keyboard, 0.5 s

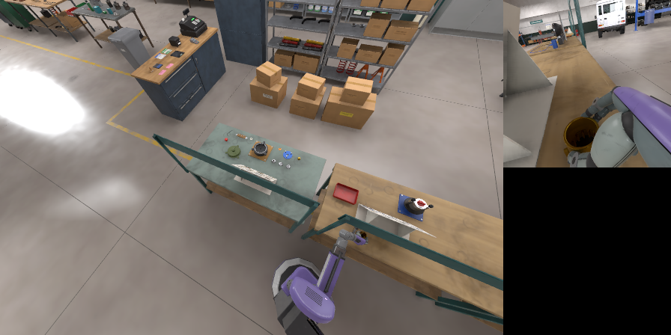R 801 1586 160, 60 67 44, 59 0 -81, 47, tips 15 14 122, 24 76 123, 6 76 123, -8 29 68, -17 31 59. Base. Camera 1626, -8 88 47, 100 9 0

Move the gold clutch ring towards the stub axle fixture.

> a9 r28 w12 q7 x15 ring 0 0 -3
